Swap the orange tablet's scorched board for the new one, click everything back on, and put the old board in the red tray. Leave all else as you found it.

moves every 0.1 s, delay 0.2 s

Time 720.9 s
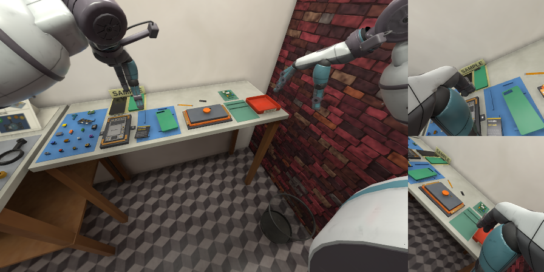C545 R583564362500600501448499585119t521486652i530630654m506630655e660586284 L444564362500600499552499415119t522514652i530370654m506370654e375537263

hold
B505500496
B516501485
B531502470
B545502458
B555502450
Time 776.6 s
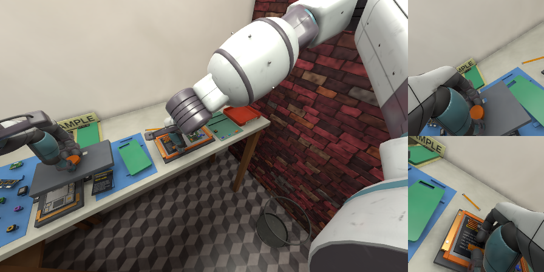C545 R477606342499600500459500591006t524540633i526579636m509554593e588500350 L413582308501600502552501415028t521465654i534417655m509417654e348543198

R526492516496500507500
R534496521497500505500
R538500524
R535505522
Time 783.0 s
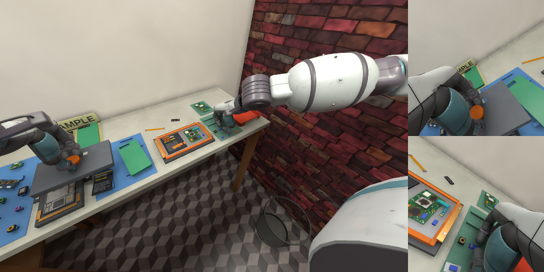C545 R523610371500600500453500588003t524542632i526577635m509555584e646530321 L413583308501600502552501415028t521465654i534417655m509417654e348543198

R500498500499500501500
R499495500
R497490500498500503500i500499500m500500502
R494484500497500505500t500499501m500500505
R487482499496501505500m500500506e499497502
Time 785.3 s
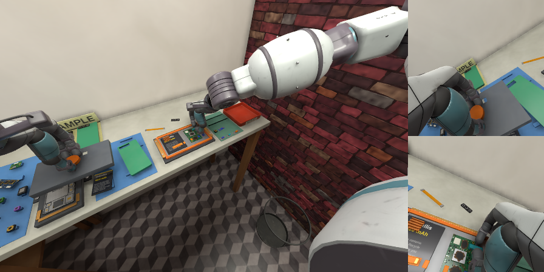C545 R494607367489599494462501592001t524543633i527574635m509554592e619511340 L413582308501600502552501415028t521465654i534417655m509417654e348543198

R500501500i500495500
Ri500495500
Rt500502499i500499499
Rt500504498i500499498m500500498
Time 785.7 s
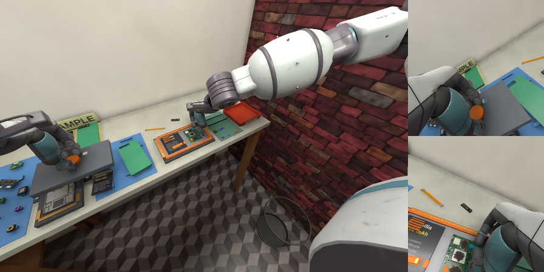C545 R494607367489599494462501592000t524543633i527568635m509554592e619511340 L413582308501600502552501415028t521465654i534417655m509417654e348543198

Rt501506498i501498498m500500497
Rt501505499m500500496
hold
Ri500496499m500500498
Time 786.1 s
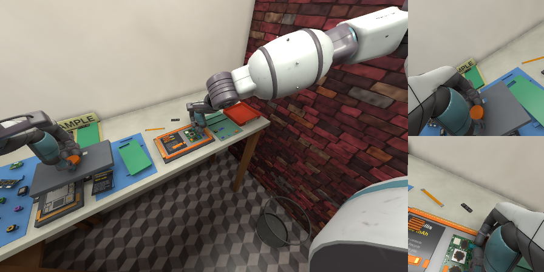C545 R494607367489599494462501592000t524544633i528568635m509555589e619511340 L413582308501600502552501415028t521465654i534417655m509417654e348543198

Rm500500498
Rt501505498i501495498m500500497
Ri501497499
Rt500504498
Rm500500501
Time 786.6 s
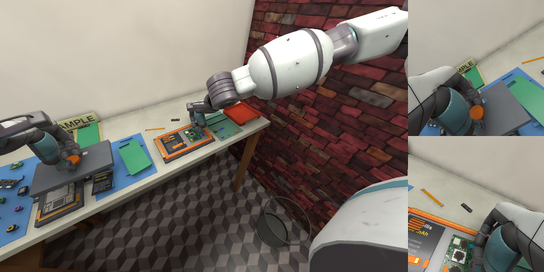C545 R494607367489599494462501592000t524545633i528568635m509555586e619511340 L413582308501600502552501415028t521465654i534417655m509417654e348543198

hold
R500500500
R500498500
R500496500m500500499
R500493500t501503498i500498499m500500498
R500490500m500500497
R500487500t501505498i500497499m500500497
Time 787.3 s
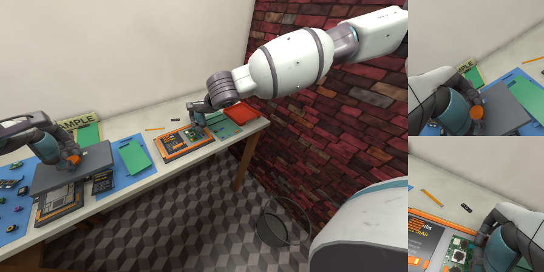C545 R494607366490599494462502592000t524545634i528567635m509555586e619511340 L413582308501600502552501415028t521465654i534417655m509417654e348543198

R500490500t501503499i500498500
R500492501m500500501
R500494501
R500496500
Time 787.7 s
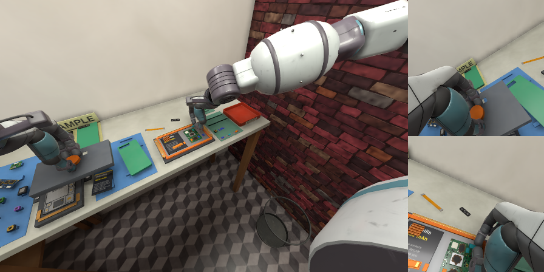C545 R494602367489599494462501592000t524545633i527568636m509555583e620509339 L413582308501600502552501415028t521465654i534417655m509417654e348543198

hold
R500499500
hold
hold
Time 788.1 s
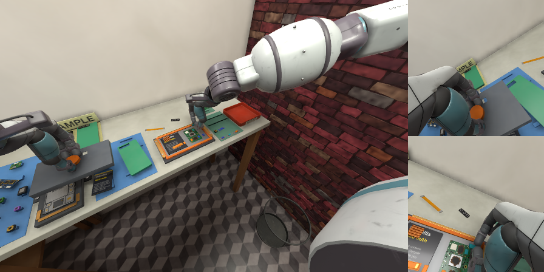C545 R494601367489599494462501592000t524545633i527568636m509555584e620509338 L413582308501600502552501415028t521465654i534417655m509417654e348543198

R505500501500500499500e506504498
R511500502
R520500504501500498500
R528499507502500497500
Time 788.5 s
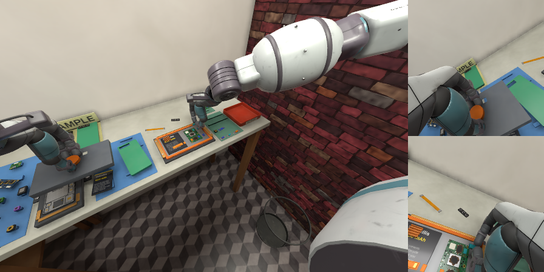C545 R496600367490599494462502592000t524545633i527568636m509555584e623510337 L413582308501600502552501415028t521465654i534417655m509417654e348543198

R537499509502500497500
R543499510502501496500
R544501510502501496500
R543504510502500496500t500503499i500497498m500500501
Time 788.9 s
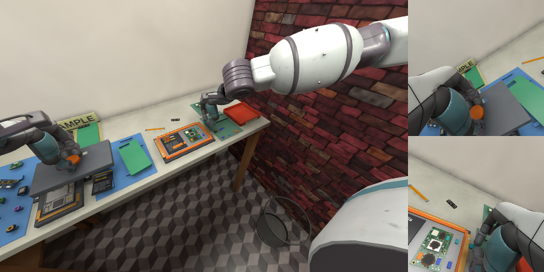C545 R511600371495600497462501593000t524545633i527568636m509555584e636518329 L413582308501600503552501415028t521465654i534417655m509417654e348543198

R538508510502500496500
R531513508t501504499m500500499
R522517505501500498500i501496498m500500498
R515518503t501503499i501497499
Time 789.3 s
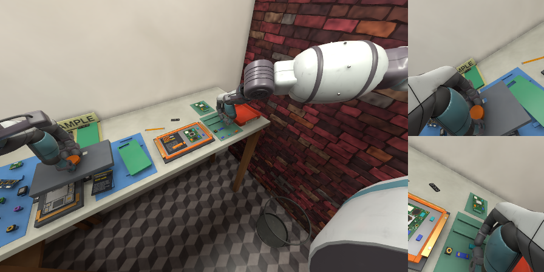C545 R528603375499600500462500593000t524545633i527568636m509555585e649532318 L413582308501600503552501415028t521465654i534417655m509417654e348543198

R508514502i500498499
R503510501500501499500m500500501
R501506500m500500502
R500503500
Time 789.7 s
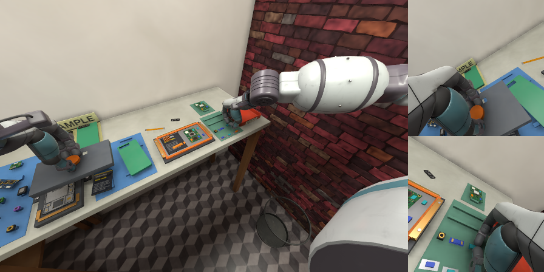C545 R532609376500600500462500593000t524545634i527568636m509555583e652536315 L413582308501600502552501415028t521465654i534417655m509417654e348543198

hold
R500501500
hold
hold
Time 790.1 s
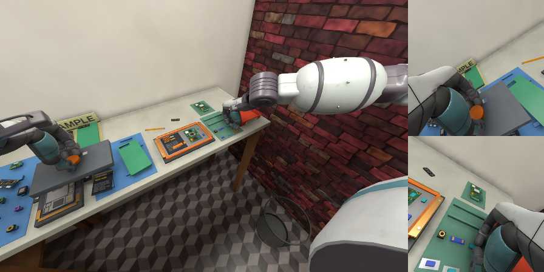C545 R532610376501600500463500593000t524545634i527568635m509555585e651536316 L413582308501600502552501415028t521465654i534417655m509417654e348543198

Rt500501499i500499499
Rt500501500i500500501
Rt500499500i500501500
hold
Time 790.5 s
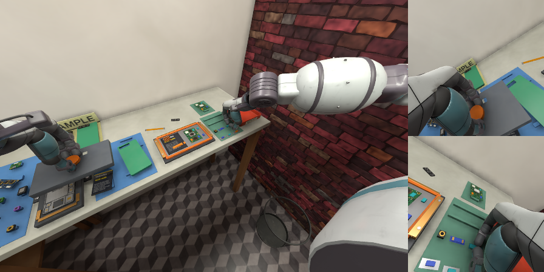C545 R532610376501600500463500593000t524545634i527568635m509555585e651536316 L413582308501600502552501415028t521465654i534417655m509417654e348543198

Rt500498500i499502500
hold
Rt500494500i499507501
Rt501495500i499509501m500500503
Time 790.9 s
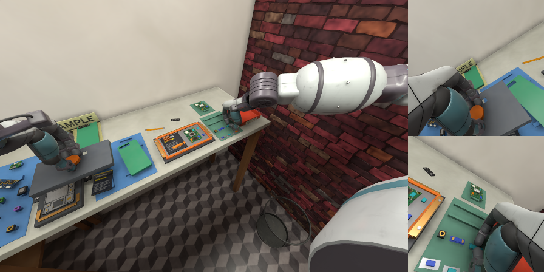C545 R532610376501600500463500593000t524543634i527569635m509555585e651536316 L413582308501600502552501415028t521465654i534417655m509417654e348543198

Ri499509501m500500506
Rt500500499i499507500m500500506
Rt500502499m499500504
Rt500502500m499500502
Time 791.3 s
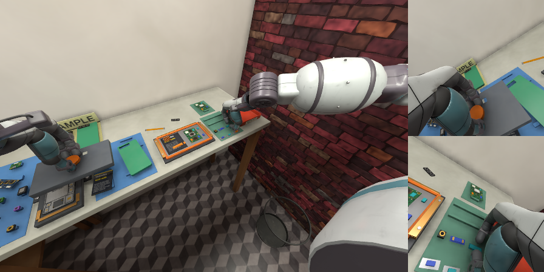C545 R532610376501600500463500593007t524539633i526578635m509554590e651536316 L413582308501600502552501415028t521465654i534417655m509417654e348543198

R499498500
R498494500i500501501m500500501
R495488498i500498501
R490482495500499500500i501496500
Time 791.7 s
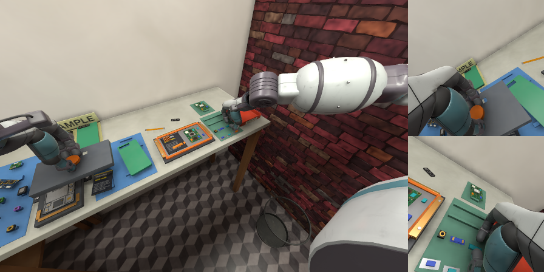C545 R532609376501600500463500593006t524540633i526580635m508554592e651536316 L413582308501600502552501415028t521465654i534417655m509417654e348543198

R482479492i500497500
R472481488500499500500i500498500e480471519
R462488484e470464527
R455495481500498500500
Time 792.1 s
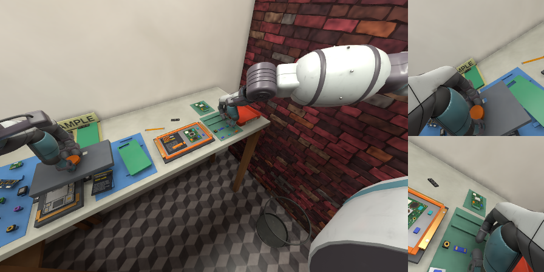C545 R524601372500600501462500592004t524541633i526576636m508554593e646527321 L413582308501600502552501415028t521465654i534417655m509417654e348543198

R451499479500497500500
R451500478
R455501479499499500500
R462503482499499501500
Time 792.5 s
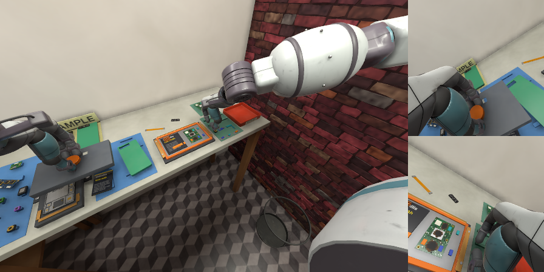C545 R504600364501600501459500591004t524541633i526576636m508554593e626510335 L413583308501600502552501415028t521465654i534417655m509417654e348543198

R472504487500499501500
R483503492
R491501496
hold
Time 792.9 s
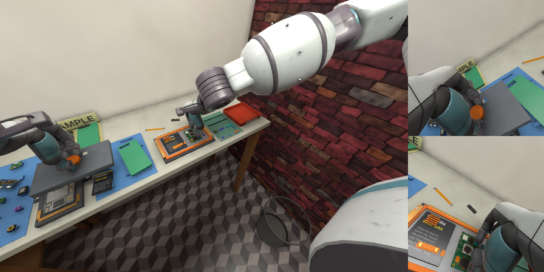C545 R492602358501600500458500591004t524541633i526576636m508554593e610503342 L413583308501600502552501415028t521465654i534417655m509417654e348543198

hold
hold
R500502500t500496500i500504500
R500504500
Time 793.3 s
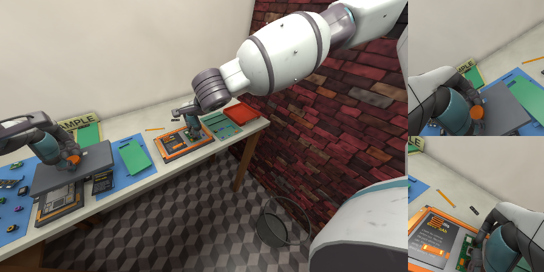C545 R491602357500600500458500591004t524541633i526576636m508554593e609503343 L413583308501600502552501415028t521465654i534417655m509417654e348543198

R500506500
R501507500500499500500
R501508500t500499500
R501508500
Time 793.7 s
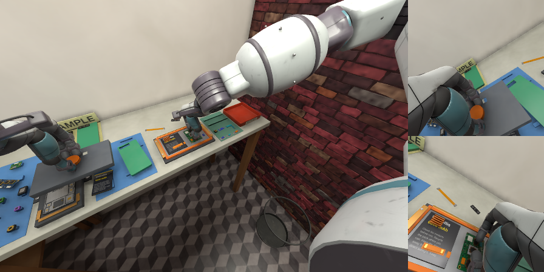C545 R491604357500600500458500591010t524537633i526580636m508554593e609503343 L413583308501600502552501415028t521465654i534417655m509417654e348543198

R500506500
R500503500
R500501500
hold
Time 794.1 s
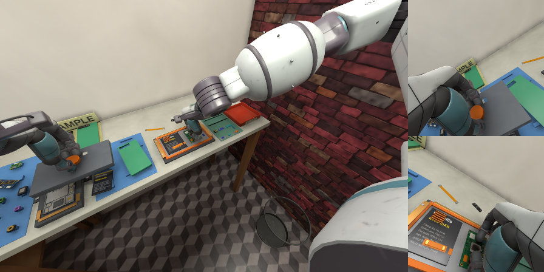C545 R491606357500600500458500591011t524536633i526580636m508554593e608505344 L413583308501600502552501415028t521465654i534417655m509417654e348543198

hold
Rt500504500i500496500
Rt500505500i500495500
Rt500505500i500495500
Ri501494500
Rt500498500i500499500
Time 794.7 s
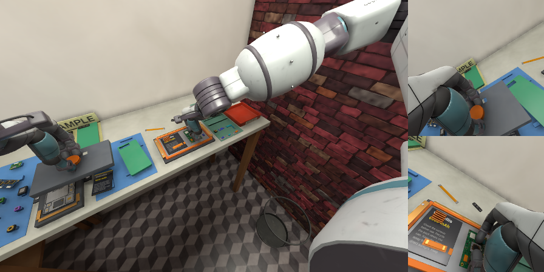C545 R491606357500600500458500591005t524540634i526576636m508554593e608505344 L413583308501600502552501415028t521465654i534417655m509417654e348543198

R500501500t500501498i501496498m500500499
Rt500506496i501493495m500499496
Rt501509496i502491495
R500499500m500500496
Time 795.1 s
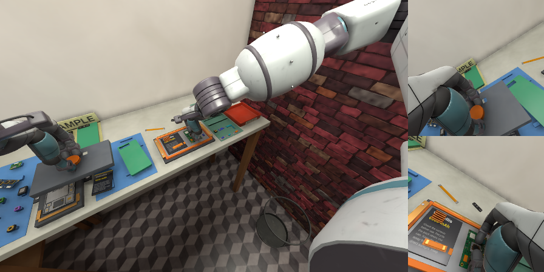C545 R491607357500600500458500591005t524539633i527574636m508554591e608505344 L413583308501600502552501415028t521465654i534417655m509417654e348543198

R500498500t501511496i502489495m500500496
R500495500m500500496e503502499
R500492500m500500496
R500490500m500500496
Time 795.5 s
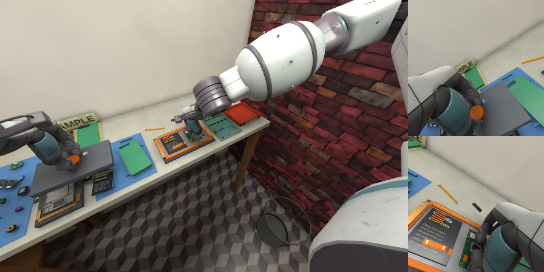C545 R491606357500600500458500591004t524539634i527574636m508554586e609505344 L413583308501600502552501415028t521465654i534417655m509417654e348543198

R500489500
R500490500t501512495m500500496
R500492500
R500495500
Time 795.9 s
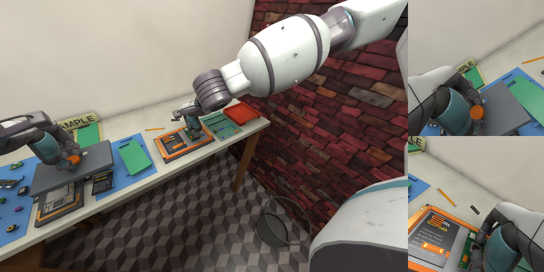C545 R491602357500600500458500591004t524539634i527574636m508554582e610504343 L413582308501600502552501415028t521465654i534417655m509417654e348543198

Rm500502499
hold
hold
R502500505
R506500512
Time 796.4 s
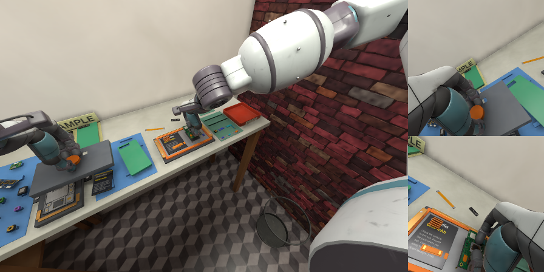C545 R491600357500600500458500591005t524539634i527574636m508556579e610503342 L413582308501600502552501415028t521465654i534417655m509417654e348543198

R512500522
R517500532
R520500540
R523501546
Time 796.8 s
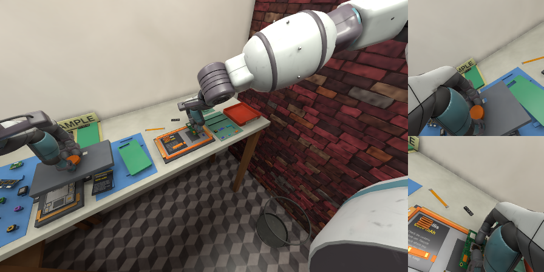C545 R495600366500600500458500591005t524539634i527574636m508556579e616505340 L413582308501600503552501415028t521465654i534417655m509417654e348543198

R525501548
R525500549e518513492
R525500548
R524500548500499500500
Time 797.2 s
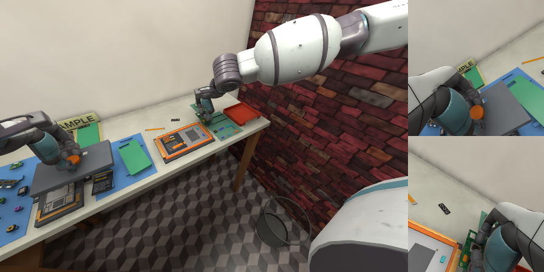C545 R506600387500600500457500591005t524539634i527574636m508556579e625510336 L413582308501600503552501415028t521465654i534417655m509417654e348543198

R524501548
R524503546
R522507542
R519511538
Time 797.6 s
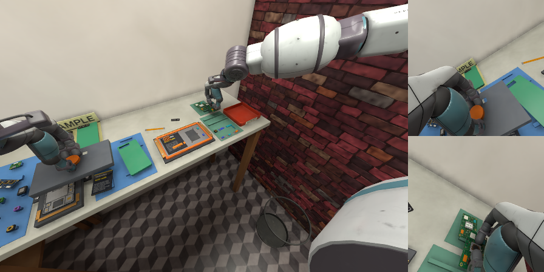C545 R516600407500600499456501590005t524539634i527574636m508556579e627512335 L413582308501600503552501415028t521465654i534417655m509417654e348543198

R515515530
R511517521
R507515512
R504511506
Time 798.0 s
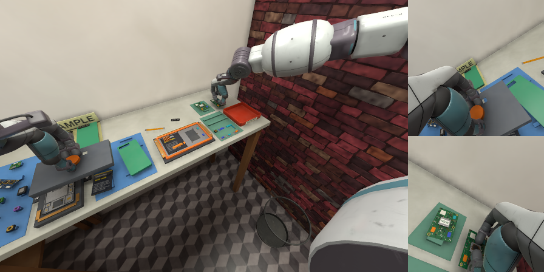C545 R522605419500600499457501590005t524539634i527574636m508556579e626513336 L413582308501600502552501415028t521465654i534417655m509417654e348543198

R501507502
R500504500501500500500
hold
R500502500
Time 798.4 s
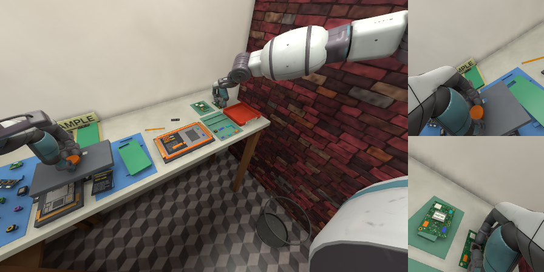C544 R524609422500600500457500590005t524539634i527574636m508556579e625515337 L413582308501600502552501415028t521465654i534417655m509417654e348543198

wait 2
Rt500506497i501494497
Rt500499500i500499500
Ri500501500
Rt500499500
Rt500499500i500502500
Rt500498500i499503500
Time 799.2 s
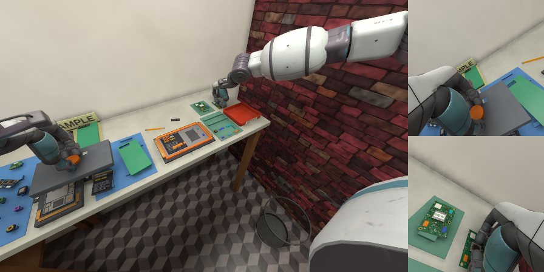C545 R524610422500600500457500590006t524538634i527574636m508556579e625515337 L413582308501600502552501415028t521465654i534417655m509417654e348543198

Rt500495500i499506500
Rt500497500i499507501
hold
Ri499504501
R499499500i500502501
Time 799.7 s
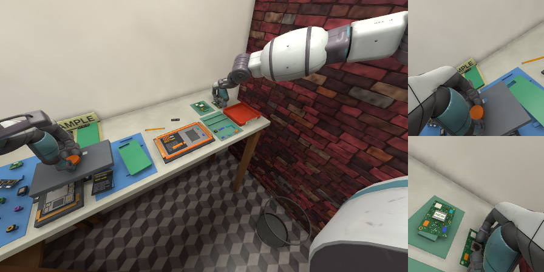C545 R524610422500600500457500590013t524535634i526580635m508556579e625515337 L413582308501600502552501415028t521465654i534417655m509417654e348543198

R497496499
R492493497500499500500e498498501
R486490494500498500500t500501500i500499500m500499506e496497502
R477490490500496500500i500499499m500498509e490494505
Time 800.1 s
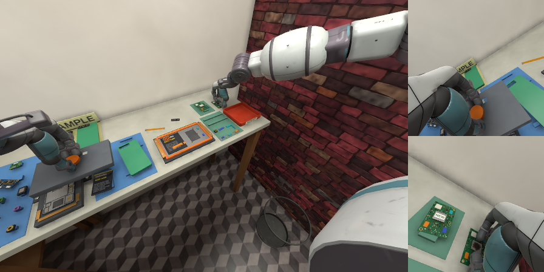C545 R523609422500600500457500590014t524535634i526582636m508556579e624514337 L413582308501600502552501415028t521465654i534417655m509417654e348543198

R469490486500494500500i500498499m500498509
R466491485500494500500t500501500m500500507
R468494486500495500500m500501505
R474497489499495500500
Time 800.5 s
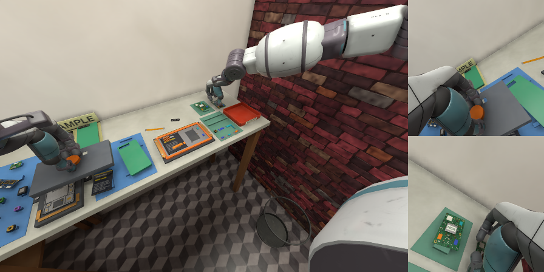C545 R514605418500600500451500587012t524535634i526581636m508554587e621512339 L413582308501600502552501415028t521465654i534417655m509417654e348543198

R482498492m500500502
R491499496500498500500
R497500498
hold
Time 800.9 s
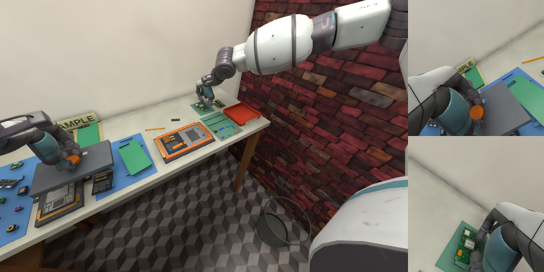C545 R502603413501600500446501584011t524536634i526580635m508554592e613508342 L413582308501600502552501415028t521465654i534417655m509417654e348543198

hold
hold
R498501501
R497502502
R496505503
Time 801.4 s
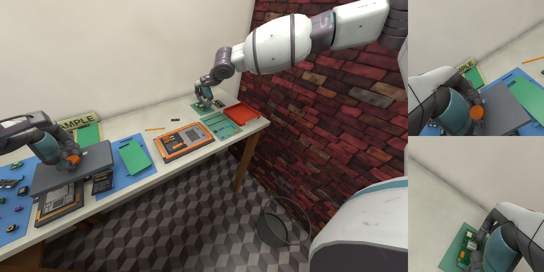C545 R502603413501600500445500584011t524536634i526580635m508554593e613508342 L413582308501600502552501415028t521465654i534417655m509417654e348543198

R495507503
R496507503
R498506502
R499505501500500501500
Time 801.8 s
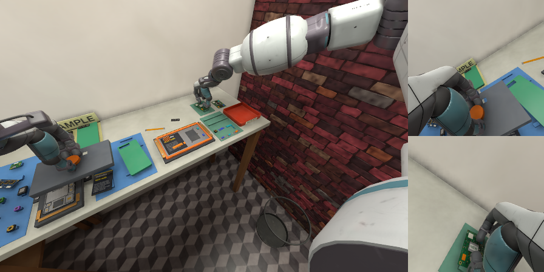C545 R500606414501600500445501584011t524536634i526580635m508554593e610508344 L413582308501600502552501415028t521465654i534417655m509417654e348543198

R500504500
hold
hold
hold
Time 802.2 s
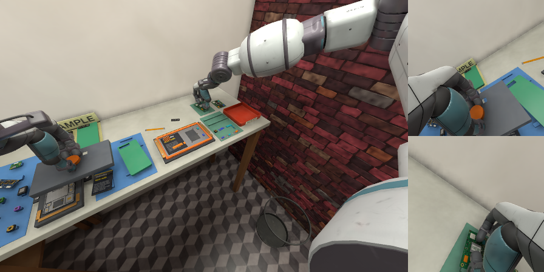C545 R500608414500600500445500584011t524536634i526580635m508554593e610509344 L413582308501600502552501415028t521465654i534417655m509417654e348543198

Rt500503500i501496500
Rt500504500i501495500
Ri501495500
Rt500503500i500495500
Ri500495500
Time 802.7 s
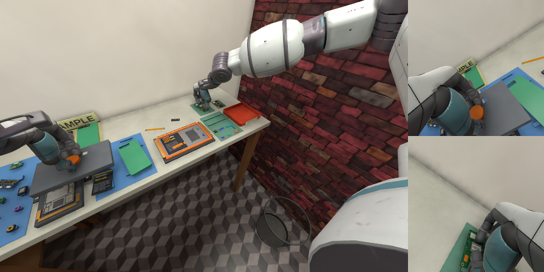C545 R500608414500600500445500584006t524539634i527576636m508554593e610509344 L413582308501600502552501415028t521465654i534417655m509417654e348543198

Rt500500499i500498499
Rt501504497i501495497m500500497
Rt501509495i502492495m500499496
Rt501510495i502491495
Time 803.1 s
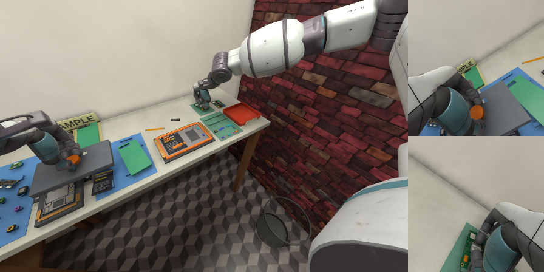C545 R500607414500600500445500584005t524539634i527574636m508554593e610509344 L413582308501600502552501415028t521465654i534417655m509417654e348543198

R500499500t501512495i502489495m500500496
R500497500m500500496
R499494498m500500496
R499490493m500500496
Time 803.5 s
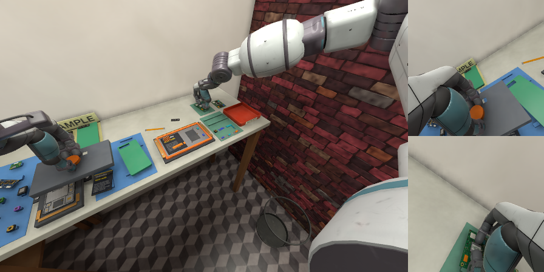C545 R500607414500600500445500584004t525539634i527574636m508554587e610509344 L413582308501600502552501415028t521465654i534417655m509417654e348543198

R498487486500501500500
R496486476500502500500m500500496
R494487465500503500500
R493492456500503499500m500501497e509500495
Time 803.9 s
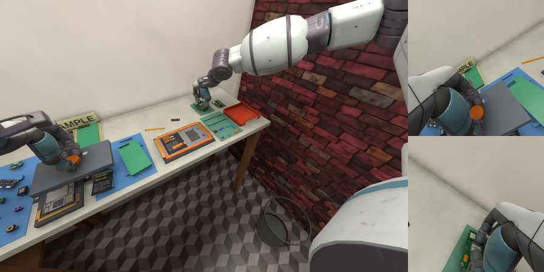C545 R499604411500600500446500584004t525539634i527574636m508554583e612508343 L413582308501600502552501415028t521465654i534417655m509417654e348543198

R492496450500504499500e508500496
R492500447499505500500
R491500446499505500500m500501499
R491501447499504500500
